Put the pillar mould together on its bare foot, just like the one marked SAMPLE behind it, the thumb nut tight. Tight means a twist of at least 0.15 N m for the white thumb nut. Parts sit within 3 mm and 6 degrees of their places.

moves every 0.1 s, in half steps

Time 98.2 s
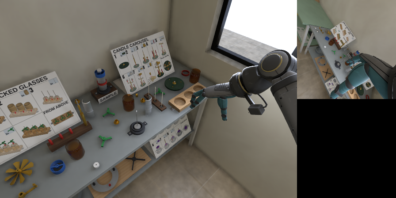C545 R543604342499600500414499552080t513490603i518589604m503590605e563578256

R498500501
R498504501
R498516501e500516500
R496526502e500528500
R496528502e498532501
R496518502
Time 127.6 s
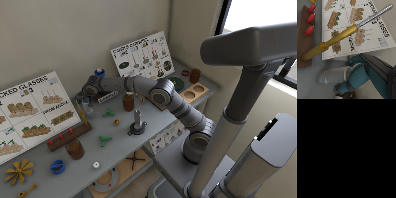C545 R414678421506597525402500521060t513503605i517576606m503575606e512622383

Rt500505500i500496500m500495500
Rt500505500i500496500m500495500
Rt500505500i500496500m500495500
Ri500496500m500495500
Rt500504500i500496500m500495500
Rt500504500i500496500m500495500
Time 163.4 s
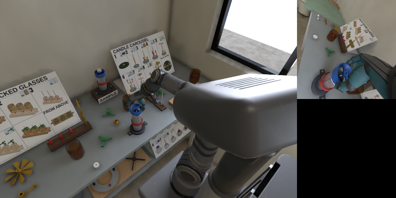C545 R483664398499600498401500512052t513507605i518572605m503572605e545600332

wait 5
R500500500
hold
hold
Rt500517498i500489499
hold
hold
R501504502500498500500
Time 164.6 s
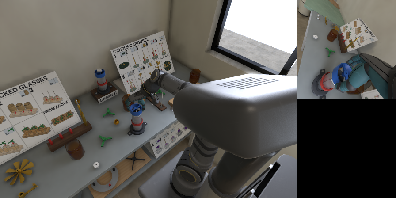C545 R483664398499600498401500512052t512507604i518571605m503572605e545600332

R501508502502498499500
R501512502
R500514500
R500514500
R500514500
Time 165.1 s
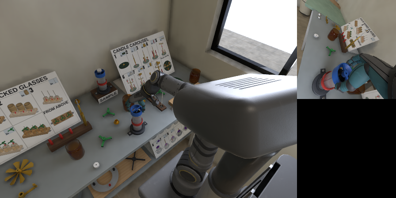C545 R483666398500600499401500511052t512507604i518571605m503572605e545600332

R499512503
R499512503
R499514503
R501514502
R501514502
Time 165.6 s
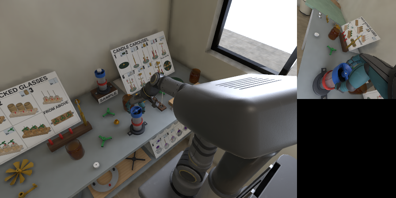C545 R483669398500600499401500511052t512507604i518571605m503572605e544600332

R500512500
R500510500
hold
Rt502517499
R501500502
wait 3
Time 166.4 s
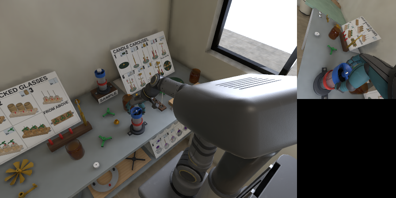C545 R483670398500600499401500511052t512506604i518571605m503572605e544600333

hold
R498500501
Rt501510500i499494500m500497500
Rt500501500i500499500m500499500
Rt500499500i500501500m500501500
Rt500499500i500502500m500502500
Rt500499500i500502500m500503500
Rt500498500i500503500m500503500
R501500502t500493500i500508500m500507500
Rt500492500i500509500m500509500
hold
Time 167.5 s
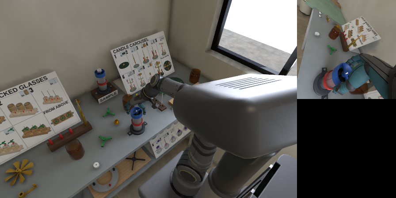C545 R483670398500600499401500511069t512498605i518580605m503580605e544600333

hold
hold
hold
R500488500
R500466500
R494448494500494500500t500505500i500495500m500495500
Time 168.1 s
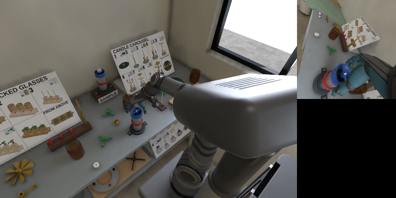C545 R483667398500600499401500511075t512496604i518583605m503583605e545600332

R483446482500484500500t500511500i500489500m500489500
R465456460500472500500t500512500i500488500m500488500
R444470435500460500500t500511500i500488500m500488500
R429486416498454501500t500501500i500499500m500499500
R420502407498450501500t500507500i500496500m500498500
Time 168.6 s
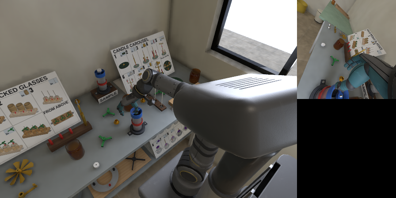C545 R474660387500600500401500488049t513508605i518569605m503570605e545600331

R420518407498450501500t500503500i500497500m500496500
R424534411500450500500t500504500
R430548417500450500500t500502500i500497500m500498500
R433560423500450500500t501510499i500493499m500497499
R435568426498450501500t500501500i500500499m500499500
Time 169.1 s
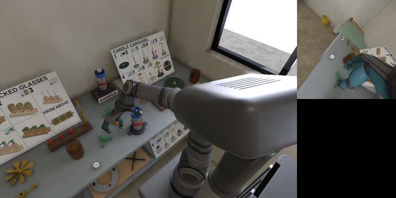C545 R459668370501600500411500454035t513516604i518562605m503565605e538600334

R435574426498450501500i500502500
R437576425498450501500
R436580423499450503500
R437580423499452503500
R438578424501452502500
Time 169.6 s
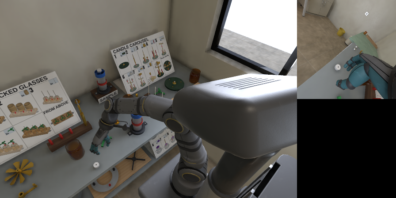C545 R446684354500600500432500427039t513513605i518566605m503565605e522603338

R445570432500458500500
R456556444500466500500
R470540462498476501500
R484522479
hold
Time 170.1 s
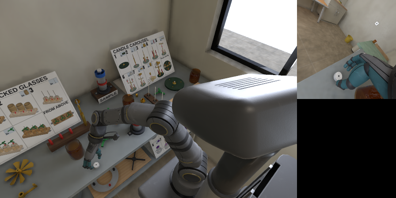C545 R438694345500600500448500415039t513513605i518566605m503565605e510608339

hold
hold
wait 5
R502512504500498500500
R502526504503498501500
R501536502
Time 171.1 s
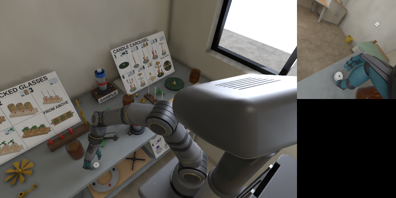C545 R438695345500600500448500414039t513513605i518566605m503565605e509609339

R501538502
R501526502500500500500
hold
hold
Rt500503500i500497500m500497500
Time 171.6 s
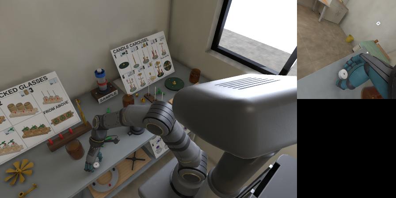C545 R438700345500600500449500414039t513513605i518566605m503565605e507610340

Rt500505500i500495500m500495500
Rt500505500m500495500
Rt500505500i500495500m500495500
Rt500505500i500495500m500495500
Rt500505500i500495500m500495500
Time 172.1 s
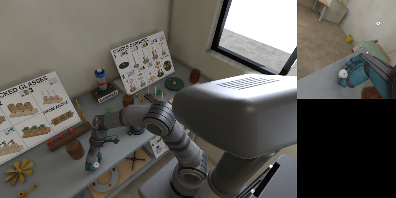C545 R438700345500600500449500414026t513520605i518559605m503558605e507610340

Rt500505500i500495500m500495500
Rt500505500i500495500m500495500
Rt500500499i500495500m500495500
Rt500504498i500498499m500499499
Rt501510497i500496498m500498498
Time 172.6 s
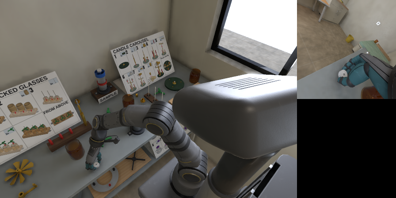C545 R438700345500600500449500414019t513521605i518554606m503553606e507610340

Rt501516496i499494498m500497498
R501498502t501515496i499493498
R501488502
R501474502i500492497m501495498
R500460500
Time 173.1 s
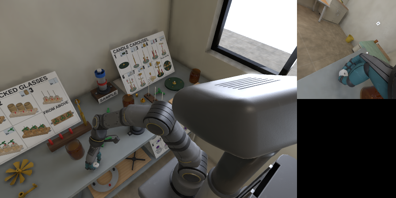C545 R438699345500600500449500414017t513525604i517554605m503554605e508610340

R500456500t500512497
R501464502
hold
hold
hold
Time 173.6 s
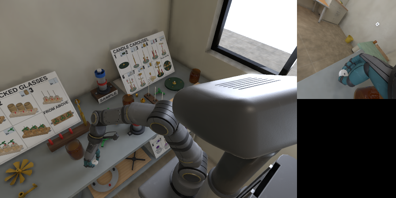C545 R438693345500600500449500414017t513524604i518554605m503554605e510608339

hold
R512484518
R527468538500502500500
R545448562501506502500
R560434577501508502500
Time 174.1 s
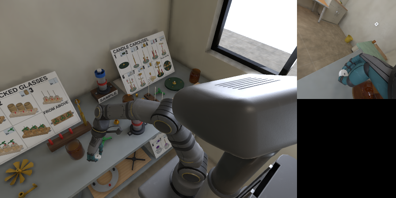C545 R443688351499600501447500415017t513524604i518554605m503554605e514607340

R568424588501510502500
R572422595500510500500
R573422597500512500500
R575424596500514500500
R578426597502516499500
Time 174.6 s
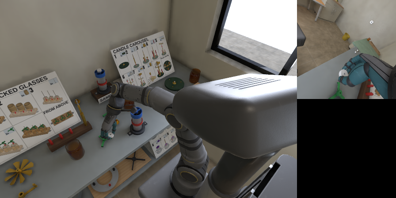C545 R455674368498600501441500419017t513524604i518554604m503554605e524603340

R579430596503516501500
R583436598503516501500
R587444596503516501500
R590460594500516500500
R589478588500514500500
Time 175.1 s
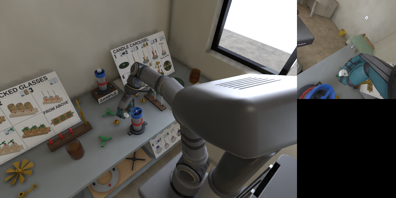C545 R474661389498600503432500427017t513524604i518554604m503554605e529602342

R577494574500512500500
R560504556
R537506535502506499500e491504509
hold
hold
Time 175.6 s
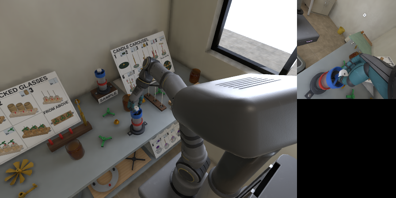C545 R484661398498600503428501430017t513524604i518554604m503554605e528603345

hold
hold
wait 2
R499502503503500501500
R499506503
R498508501
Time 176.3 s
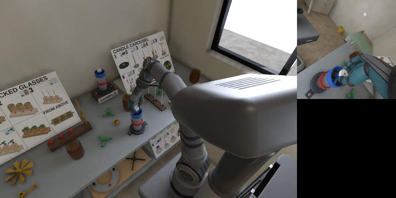C545 R484662398498600505428501431017t513524604i518554604m503554605e528603344

R500510500501500502500t501513496i499493499
R500510500
R501510502
R501510502
R501508502500508500500
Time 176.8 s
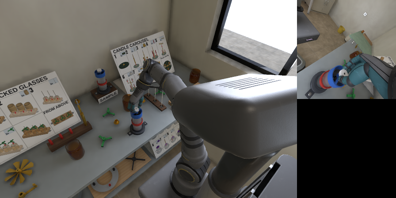C545 R484663398497600505428501431017t513525604i518554605m503554605e528603344

R498504501500522500500
R501500502500498500500
hold
hold
hold
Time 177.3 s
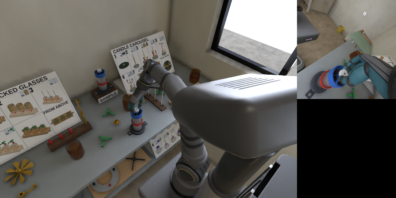C545 R484664398497600505427501431017t514525604i517554605m503554605e528603344

hold
hold
R498500501500516500500
R498500501500532500500
R498500501500544500500
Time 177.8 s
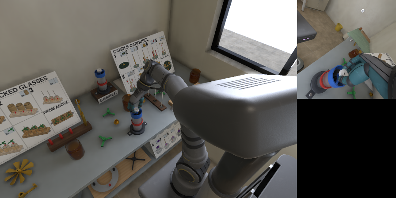C545 R484664398497600505423501436017t514525604i518554605m503554605e530602343

R498500501500546500500
R499500503500534500500
hold
hold
hold
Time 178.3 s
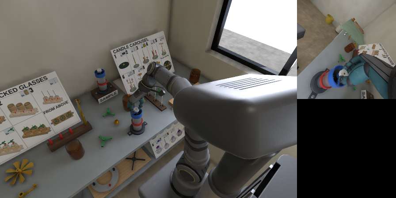C545 R483664398498600505412501453017t514525604i518554606m504554605e534601340

hold
Rt499509498i500494498m500496499
Rt500503499i500498499m500499499
Rt500499500i500501500m500501500
Rt500499500i500501500
Rt500498500i500502500m500502500
Rt500498500i500502500m500503500
R500500500t500494500i499507500m500506500
R500500500t499494500i499508500m500506500
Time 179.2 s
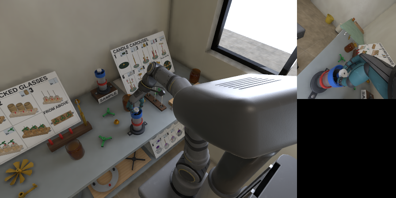C545 R483664398498600505412501453025t514521604i518558605m503559605e534601340

Ri500505500
hold
R499500498m500501500
R490500482
R481500465497500499500
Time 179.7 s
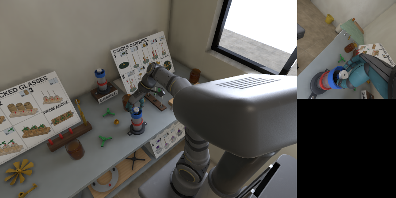C545 R483664397498600505412501453035t513516604i518564605m503563605e534601339

R469500460496500497500
R459500467495500498500
R453500489495500498500
R453502510495500498500t499506500
R468502533t496508499
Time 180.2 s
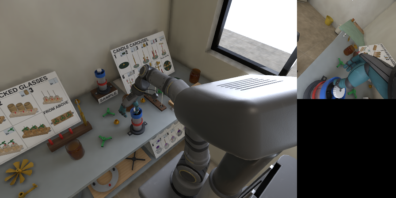C545 R476664392500600502411501454038t521512605i518564605m503563605e534601339

R486502546496500500500t492508499
R512502548t490503499
R533502536t492498500
R543502513t494495501
R544502490t498492501
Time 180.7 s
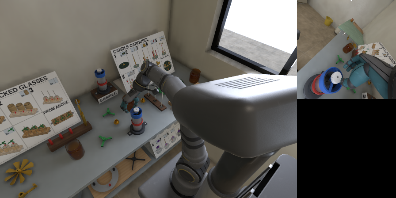C545 R478664398500600500412500453028t507522603i518564605m503563605e529602343

R529500470t501491501
R510500460t505492501
R485500460t509496502
R466500471t511502501
R455502493t510508501
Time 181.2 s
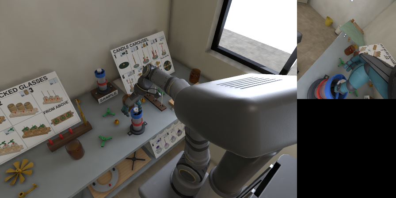C545 R478664392500600500411500454048t514503605i518564605m503563605e534601339

R456502515t506514500
R471502534t500516500
R493502545t497515499
R517502543t491512499
R538502532t489503500
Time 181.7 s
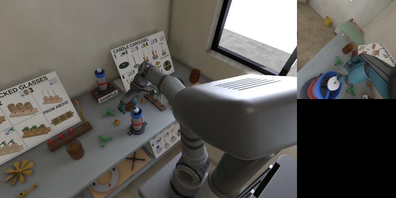C545 R475664397500600500411500454023t522528602i518564605m503563605e529602343

R546502509t490496501
R545502487t488489502
R529500470t491481504
R512500464t495474505
R488500470t499469506
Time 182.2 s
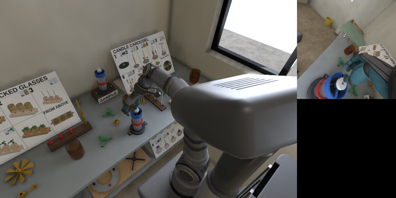C545 R479664393499600501412500453018t506533600i518564605m503563605e533601340

R471502484t502467504
R465504507t505468503
R471504530t507472501
R490506544t506478500
R512506551
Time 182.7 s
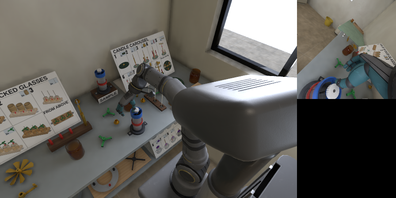C545 R473664394500600500412500453036t518515605i518564605m503563605e530602341

R536506544
R552506529500500500500t493479499
R556506506t492474499
R548506479t499472499
R516500462t501497499
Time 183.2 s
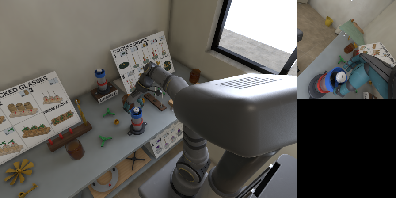C545 R481664397500600500411500453052t511498604i518564605m503563605e532602342

R490500460t502514501
R470500473t502518501
R458500489
R458500511t500511500
R464500531t497512499
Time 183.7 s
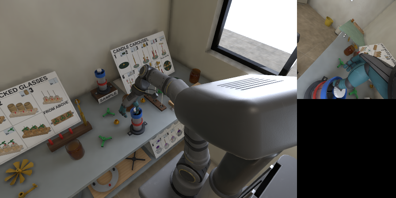C545 R476664392500600500411500454040t522511605i518564605m503563605e533601340

R485500544t492511499
R511502549t489507499
R534502534t490501500
R547502515t493496500
R543502490t496492501
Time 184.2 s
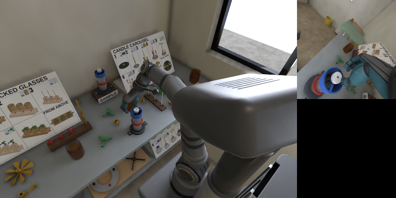C545 R478664398500600501412500453026t506525602i518564605m503563605e530602343

R532500471t500490502
R508500459t505490502
R486500458t510494502
R466500471t513500501
R454500491t513508501
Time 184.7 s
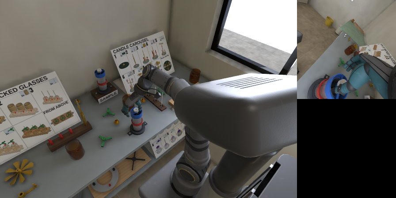C545 R479664392500600501412500453049t512501604i518564605m503563605e534601339

R458502514t509515500
R469502535t502518500
R494502544t498517499
R518502545t491511499
R539502529t490503500
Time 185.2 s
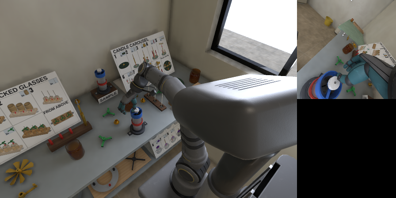C545 R475664397500600500412500453022t521529602i518564605m503563605e529602343

R546502509t491495501
R541502487t491488503
R529502470t494480504
R509502463t498474505
R491502466t502469506
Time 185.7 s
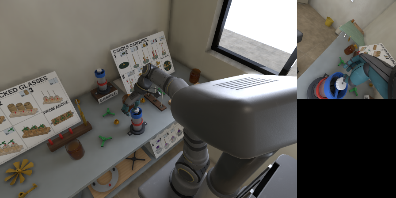C545 R479664393500600501412500453018t507533600i518564605m503563605e533601340

R474502485t504467505
R464504508t506469503
R467502532t505474500
R480500547t502479499
R505498554
